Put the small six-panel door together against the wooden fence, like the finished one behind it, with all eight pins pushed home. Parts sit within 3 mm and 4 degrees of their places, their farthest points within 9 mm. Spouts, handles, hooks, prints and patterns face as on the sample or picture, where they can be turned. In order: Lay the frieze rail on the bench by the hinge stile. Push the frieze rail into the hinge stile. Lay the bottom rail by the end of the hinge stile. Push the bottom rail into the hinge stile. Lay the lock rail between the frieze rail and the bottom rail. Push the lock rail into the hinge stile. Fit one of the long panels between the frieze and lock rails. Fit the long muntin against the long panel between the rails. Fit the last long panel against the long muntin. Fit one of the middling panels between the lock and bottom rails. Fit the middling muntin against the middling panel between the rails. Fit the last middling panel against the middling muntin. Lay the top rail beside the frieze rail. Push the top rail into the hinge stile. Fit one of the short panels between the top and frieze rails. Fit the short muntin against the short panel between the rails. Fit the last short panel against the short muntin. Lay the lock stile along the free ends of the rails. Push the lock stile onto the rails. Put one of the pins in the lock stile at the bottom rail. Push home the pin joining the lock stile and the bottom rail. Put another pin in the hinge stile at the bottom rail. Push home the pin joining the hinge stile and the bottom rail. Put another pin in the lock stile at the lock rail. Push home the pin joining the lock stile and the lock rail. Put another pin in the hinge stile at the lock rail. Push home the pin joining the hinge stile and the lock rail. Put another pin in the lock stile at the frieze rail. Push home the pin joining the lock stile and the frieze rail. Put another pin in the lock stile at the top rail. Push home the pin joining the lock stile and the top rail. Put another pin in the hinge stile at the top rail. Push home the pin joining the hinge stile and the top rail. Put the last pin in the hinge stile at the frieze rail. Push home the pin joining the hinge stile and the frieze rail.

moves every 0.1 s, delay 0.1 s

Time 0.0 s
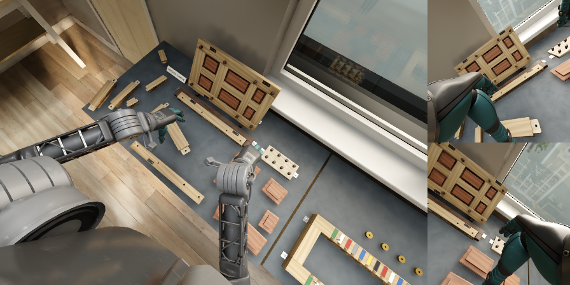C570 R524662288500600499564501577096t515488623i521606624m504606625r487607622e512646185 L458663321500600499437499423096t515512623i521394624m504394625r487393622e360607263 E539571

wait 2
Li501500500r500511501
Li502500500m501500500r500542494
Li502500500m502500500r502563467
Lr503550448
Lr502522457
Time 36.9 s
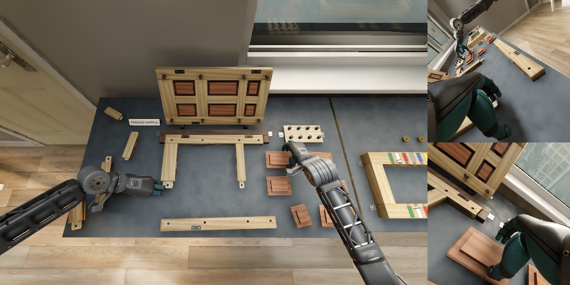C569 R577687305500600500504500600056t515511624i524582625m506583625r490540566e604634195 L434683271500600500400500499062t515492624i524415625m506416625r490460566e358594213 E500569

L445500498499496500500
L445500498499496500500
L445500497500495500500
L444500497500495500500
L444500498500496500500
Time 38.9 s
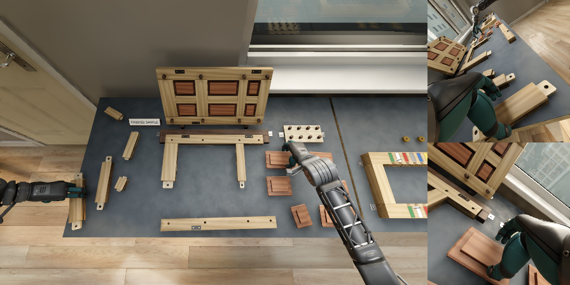C569 R577687305500600500504500600056t515511624i524582625m506583625r490540566e604634195 L359686267500600500402499478062t515492624i524415625m507415625r490460566e354569213 E500569

L502513495
L501512499
L500510500
L500506501
hold
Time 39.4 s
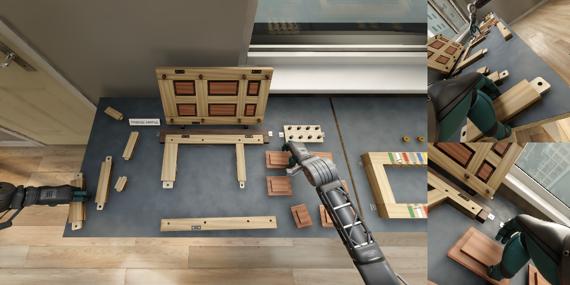C569 R577687305500600500504500600056t515511624i524582625m506583625r490540566e604634195 L360693265500600500402500478062t515492624i524415625m507415625r490460566e354574213 E500569

hold
hold
Lt500494500i500505500m500505500
hold
Lt500494500i500505500m500505500
Lt500496500i500505500m500505500
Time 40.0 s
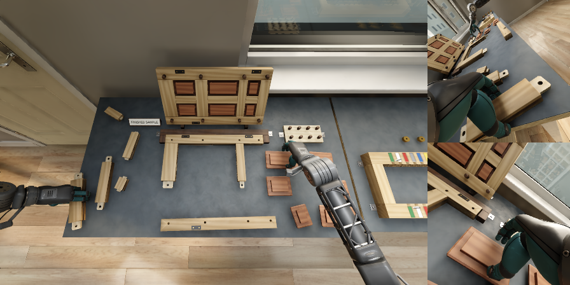C569 R577687305500600500504500600056t515511624i524582625m506583625r490540566e604634195 L360693266500600500402500478054t515488624i524418625m507419625r490460566e354575213 E500569

Lt500496500i500505500m500505500
Li500505500m500505500
Lt500496500i500505500m500505500
Lt499500500i500501500m500501500
Lt501484498i499507499m500506498r500500499
Lt503468492i499514497m499514495r500500497
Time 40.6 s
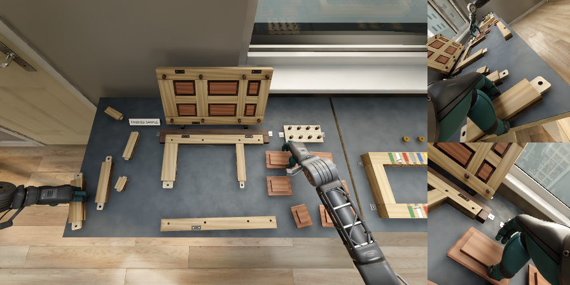C569 R577687305500600500504500600056t515511624i524582625m506583625r490540566e604634195 L360693266500600500402500478045t515484624i524425626m507425626r490460566e354575213 E500569

Lt504458485i498520495m499519493
Lr500500497
L501495499501500499500t504460485i498522494m499521493r500500497
L501482499501500498500
L508473502500500498500r500500497
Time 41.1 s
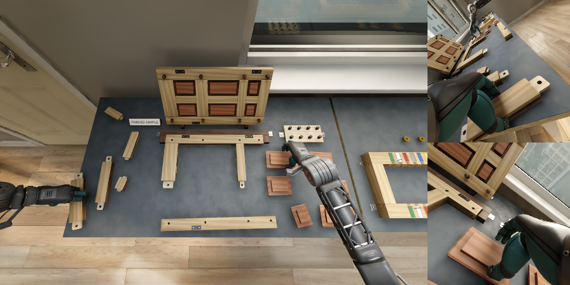C569 R577687305500600500504500600056t515511624i524582625m506583625r490540566e604634195 L360692265500600500402500478038t515479624i523426625m506426625r490460562e354574213 E500569

L522473506500501498500
L539481509500502499500r500499497
L550491511500503499500
L555498513500503499500
L555500514500503500500r500499498
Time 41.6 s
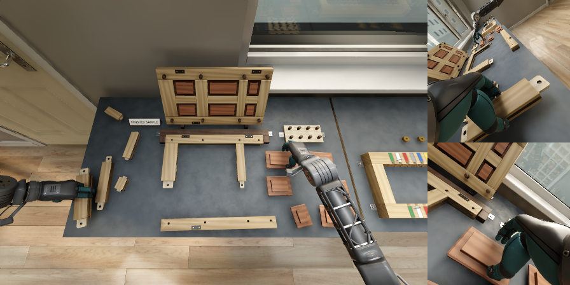C569 R577687305500600500504500600056t515511624i524582625m506583625r490540566e604634195 L375681269503600500402503481038t515480624i524426625m506427625r490459558e354563215 E500569

L555499514500503500500
L555499514501503500500
L555499513501503500500
L554499513500503500500
L554500514500502499500e508548497
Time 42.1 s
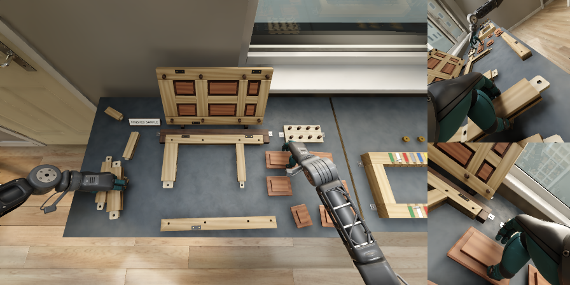C569 R577687305500600500504500600056t515511624i524582625m506583625r490540566e604634195 L405681275503600501401503487038t515480624i524426625m506427625r490458556e354575213 E500569

L554500514500502500500
L554500513500503500500
L555499514501503500500
L555499513501503500500
L555499513500503500500
